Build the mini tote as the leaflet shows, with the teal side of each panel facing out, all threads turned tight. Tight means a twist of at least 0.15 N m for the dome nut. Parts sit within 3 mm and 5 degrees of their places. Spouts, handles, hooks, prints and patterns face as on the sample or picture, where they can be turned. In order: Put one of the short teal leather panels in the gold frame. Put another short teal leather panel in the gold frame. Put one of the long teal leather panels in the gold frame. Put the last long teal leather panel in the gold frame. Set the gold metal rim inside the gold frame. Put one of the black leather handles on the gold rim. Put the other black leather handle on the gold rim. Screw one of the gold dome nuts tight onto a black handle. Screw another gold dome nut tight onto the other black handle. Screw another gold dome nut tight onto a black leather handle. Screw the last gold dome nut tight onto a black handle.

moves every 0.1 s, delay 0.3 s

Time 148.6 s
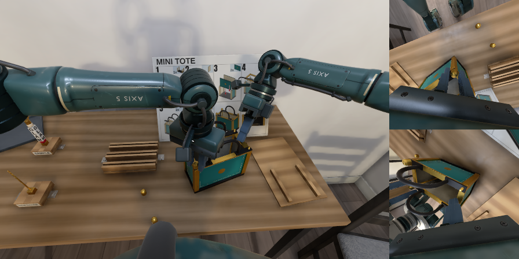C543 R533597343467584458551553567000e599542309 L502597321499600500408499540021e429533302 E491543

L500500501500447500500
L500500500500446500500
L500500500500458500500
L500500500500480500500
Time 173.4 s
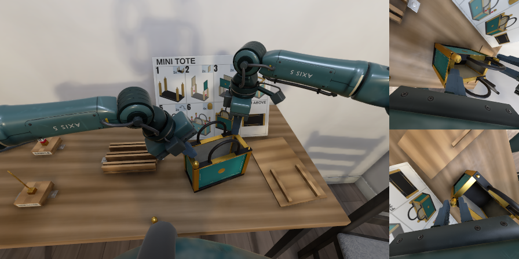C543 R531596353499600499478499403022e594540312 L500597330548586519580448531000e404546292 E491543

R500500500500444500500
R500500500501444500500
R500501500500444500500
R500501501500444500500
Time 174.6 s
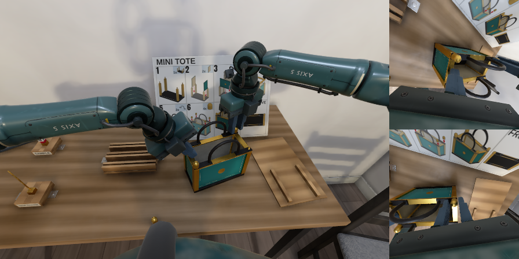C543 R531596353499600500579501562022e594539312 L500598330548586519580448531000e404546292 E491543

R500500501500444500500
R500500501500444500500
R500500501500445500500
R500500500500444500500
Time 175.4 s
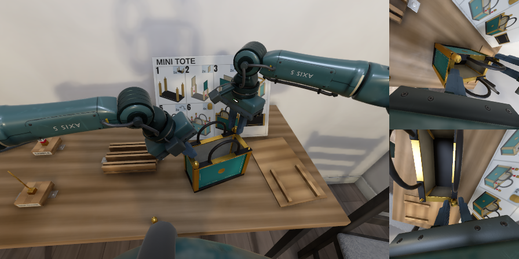C543 R531596353498600500431499572022e594540312 L500598330548586519580448531000e404546292 E491543

R500500501500444500500
R500500500500444500500
R500501500500444500500
R500501500500448500500
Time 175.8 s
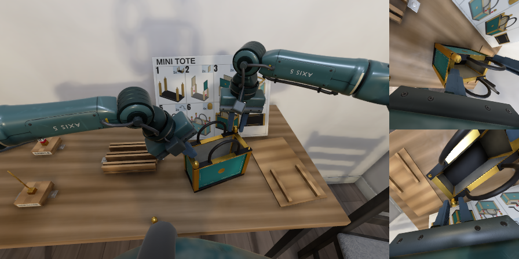C543 R531596353499600500400499497022e594539312 L500597330548586519580448531000e404546292 E491543

R501500500500468500500
R501500500500488500500
hold
hold
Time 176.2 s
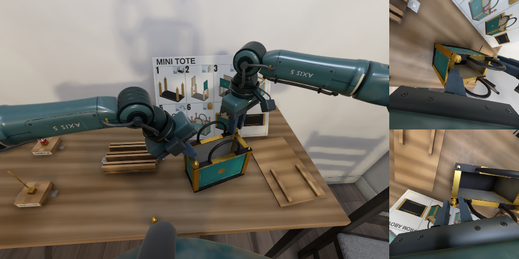C543 R531596353499600500430499428022e594539312 L500597330548586519580448531000e404546292 E491543

R500501501500500500478
hold
hold
hold
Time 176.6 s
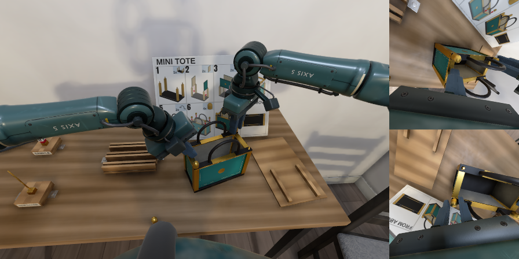C543 R531596353499600500434499425022e594539312 L500597330548586519580448531000e404546292 E491543

R500500500500504500500
R500500500500524500500
R500500500499544500500
R500500500499553500500e500497500
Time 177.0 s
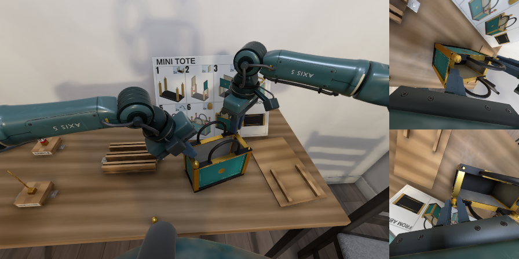C543 R531596353498600500433499426014e594539312 L500597330548586519580448531000e404546292 E491543

R500500500500556500500
R500500500500556500500
R500500501500555500500
R500500501500556500500
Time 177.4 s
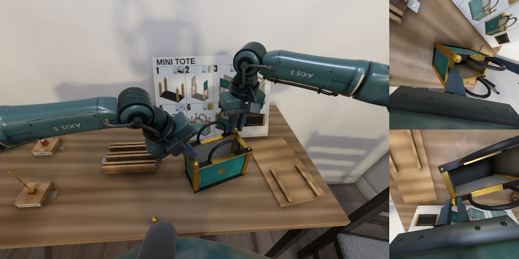C543 R531596353499600500402499481014e594539312 L500598330548586519580448531000e404546292 E491543

R500500500500556500500
R500500500500556500500e499498501
R500500500500556500500
R500500500500557501500
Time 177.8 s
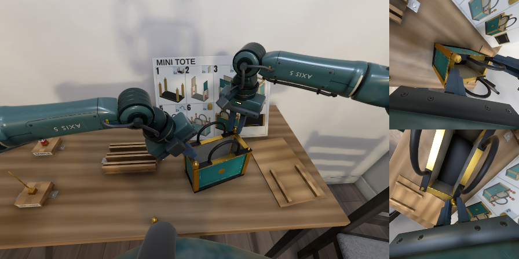C543 R531596353499600500420500560014e594540312 L500598330548586519580448531000e404546292 E491543

R500500500500556501500
R500500500500556500500
R500500500500556500500
R500500500500556500500e500498500
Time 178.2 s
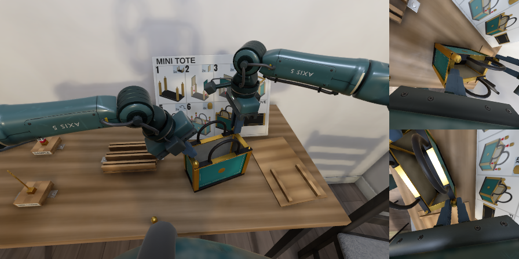C543 R532599352499600499491501600014e595542312 L501600330548586519580448531000e404549292 E491543

R500500500500556500500
R500500500500556500500
R500500500500557500500
R500500500500557500500
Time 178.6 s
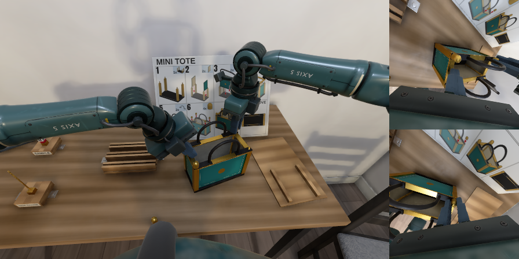C543 R532599352499600499567501574014e595543312 L501601330548586519580448531000e404549292 E491543

R500500500500556500500e499498501
R500500500500555500500
R500500500500556500500
R500500500500556500500
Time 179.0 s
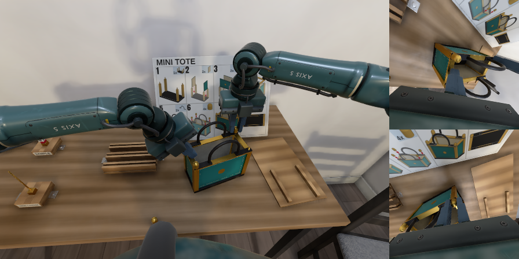C543 R532599352499600500600501499014e595543312 L501601330548586519580448531000e404549292 E491543

R500500500500556500500
R500500500500557500500
R500500500500556500500
R500500500500555500500e500498500
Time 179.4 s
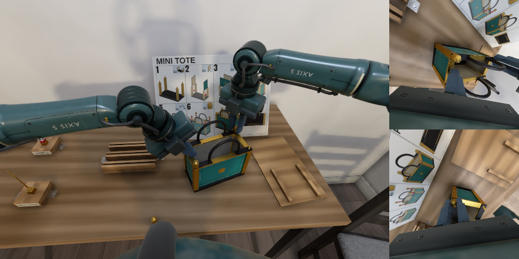C543 R532599352499600499567500425014e595542312 L501600330548586519580448531000e404549292 E491543

R500500500500552500500
R500500500500533500500
R500500501500512500500
hold
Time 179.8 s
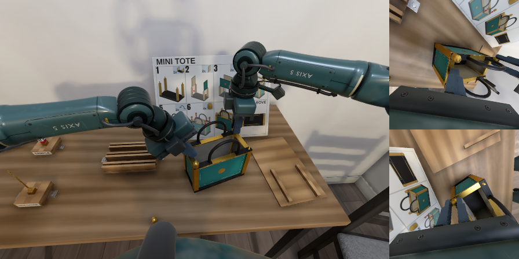C543 R532599352499600499490499401014e595543312 L501601330548586519580448531000e404549292 E491543

hold
R500500500500500500510
R500500500500500500507
hold
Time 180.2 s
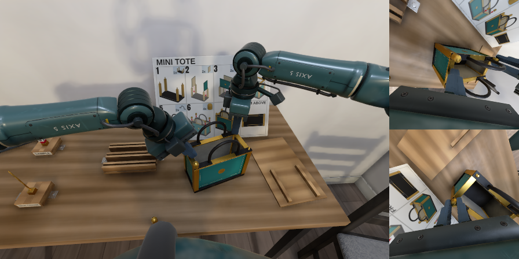C543 R531596353499600499471499404014e594540312 L500598330548586519580448531000e404546292 E491543

hold
R500501501500496500500
R500501501500477500500
R500501500500456500500
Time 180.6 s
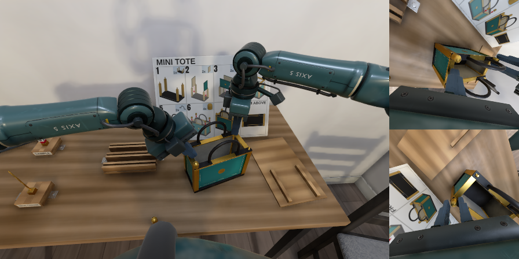C543 R531596353499600499471499404021e594540312 L500598330548586519580448531000e404546292 E491543

R500500500500446500500
R500500500500444500500
R500500501500444500500
R500501501500444500500e500498500
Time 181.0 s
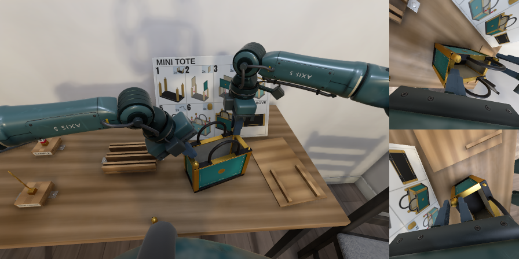C543 R531596353499600499514500401021e594540312 L500598330548586519580448531000e404546292 E491543

R500501501500444500500
R500500500500445500500
R500500500500444500500
R500500500500444500500
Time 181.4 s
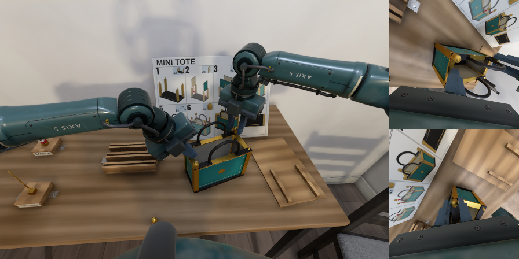C543 R531597353499600499583500444021e594540312 L500598330548586519580448531000e404546292 E491543

R500500501500444500500
R500500501500444500500
R500501500500444500500
R500501500500444500500e500497500 Le500501500
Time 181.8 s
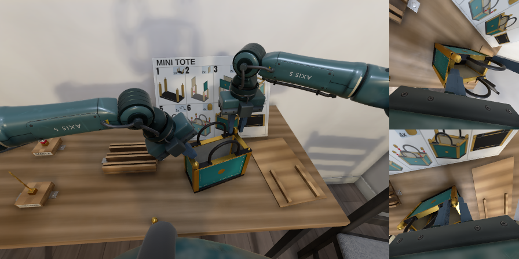C544 R532600351499600499597501525021e595543311 L501601329548586519579448532000e405549290 E491543

R500500500500444500500
R500500501500444500500
R500500500500444500500
R500500500500444500500
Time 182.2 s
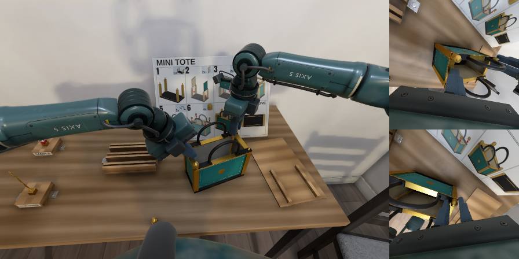C544 R532600351499600500546501589021e595543311 L501601329548586519579448532000e405549290 E491543

R500500500500444500500
R500501501500444500500
R500501501500444500500
R500500501500444500500
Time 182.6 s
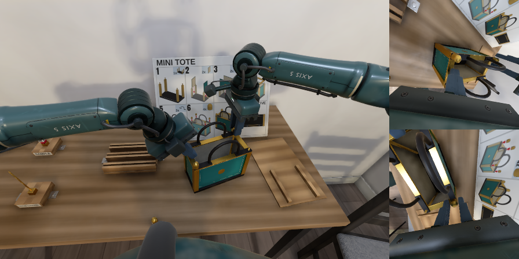C544 R532600351499600500465500594021e595543311 L501601329548586519579448532000e405549290 E491543

R500500500500444500500
R500500500500444499500e499496501
R500500500500444499500
R500500501500444500500
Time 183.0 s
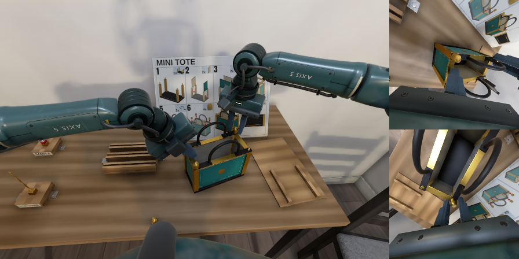C544 R532600351498600500407499537021e595543311 L501601329548586519579448532000e405549290 E491543

R501500501500444500500
R501501500500448500500
R500501500500467500500
hold
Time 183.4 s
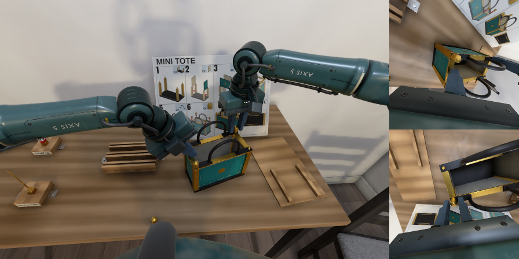C543 R531596353499600500410499457021e594539312 L500597330548586519580448531000e404546292 E491543

hold
R500500500500500499500
hold
hold
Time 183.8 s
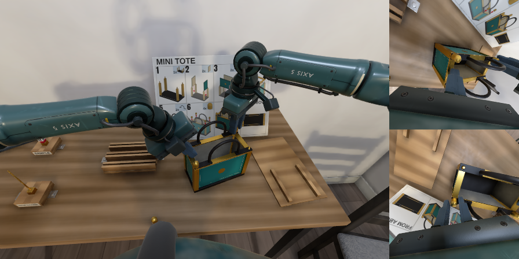C543 R531596353498600500434499425021e594539312 L500597330548586519580448531000e404546292 E491543

R500501501500500500479
hold
R500500500
hold
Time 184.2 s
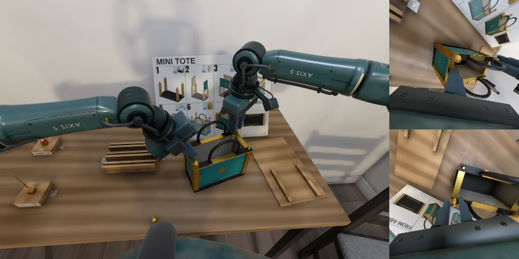C543 R531596353499600500434499425020e594539312 L500597330548586519580448531000e404546292 E491543

R500500500499504500500
R500500500500523501500
R500500500500544501500
R500500500500554500500e500498500
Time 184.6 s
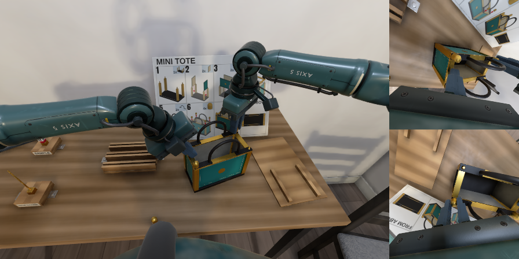C543 R531596353499600500433499425015e594539312 L500597330548586519580448531000e404546292 E491543

R500500500499556500500
R500500500499556501500
R500500500500555501500
R500500500500556501500
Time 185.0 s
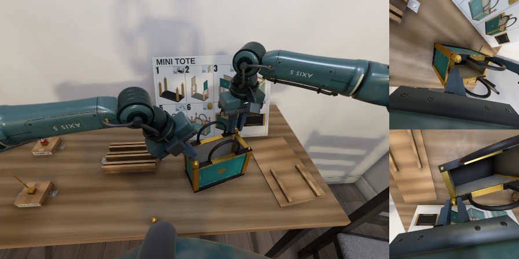C543 R532599352499600500402499481015e595542312 L501601330548586519580448531000e404549292 E491543

R499500500500557501500e499498501
R499500500500556501500
R499500500500555501500
R499500500500556500500
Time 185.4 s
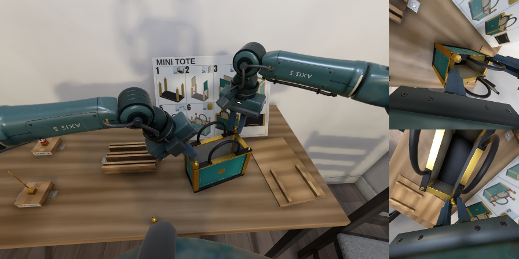C543 R532599352499600499420500560015e594543312 L501601330548586519580448531000e404549292 E491543

R499500500501556500500
R499500501501556500500
R499500501500556500500
R499500501501555500500e500498500
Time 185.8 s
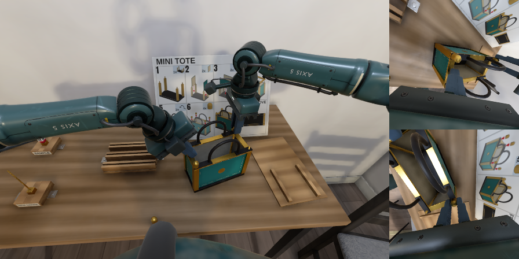C543 R531596353499600499490501600015e594539312 L500597330548586519580448531000e403546292 E491543

R499500500501556500500
R500500500501556500500
R500500500500556500500
R500500500500556500500
